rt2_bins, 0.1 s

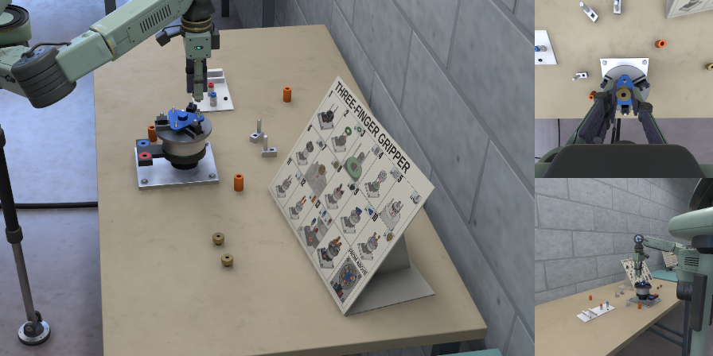R 669 -50 202, 0 0 -100, 24 -97 0, 22. Base. Camera 923 -1683 1139, -5 81 -58, 100 8 3

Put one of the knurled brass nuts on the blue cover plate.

0 128 128 124 128 129 129 229 128 128 128
